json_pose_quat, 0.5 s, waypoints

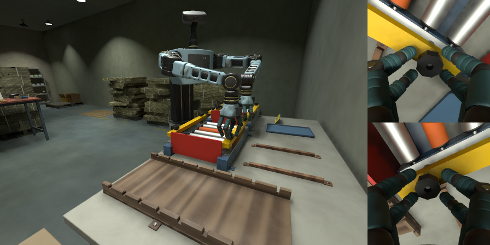R 594 -239 124, 0 0 -100, 2 100 0, 31, tips 19 -23 131, 19 24 131, -19 23 131, -19 -23 131. L 469 50 119, 0 0 -100, -83 55 0, 31, tips 18 24 132, 19 -24 131, -19 -24 131, -19 24 131. Base. Camera 1034 -791 379, -78 55 -28, 58 81 -3
{"right": {"position": [0.594, -0.239, 0.124], "rotation": [0.002, -0.012, -1.000, -0.002], "gripper": 0.031, "thumb": [0.019, -0.023, 0.131], "index": [0.019, 0.024, 0.131], "middle": [-0.019, 0.023, 0.131], "ring": [-0.019, -0.023, 0.131]}, "left": {"position": [0.469, 0.050, 0.119], "rotation": [0.001, -0.473, 0.881, -0.001], "gripper": 0.031, "thumb": [0.018, 0.024, 0.132], "index": [0.019, -0.024, 0.131], "middle": [-0.019, -0.024, 0.131], "ring": [-0.019, 0.024, 0.131]}, "base": [0.000, 0.000, 0.000]}

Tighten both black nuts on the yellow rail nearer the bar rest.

{"right": {"position": [0.594, -0.239, 0.155], "rotation": [0.003, -0.005, -1.000, -0.002], "gripper": 0.075, "thumb": [0.019, -0.045, 0.131], "index": [0.019, 0.046, 0.131], "middle": [-0.019, 0.045, 0.131], "ring": [-0.019, -0.045, 0.131]}, "left": {"position": [0.468, 0.050, 0.153], "rotation": [0.000, -0.508, 0.862, -0.001], "gripper": 0.075, "thumb": [0.018, 0.046, 0.132], "index": [0.019, -0.046, 0.131], "middle": [-0.019, -0.046, 0.131], "ring": [-0.019, 0.046, 0.131]}}
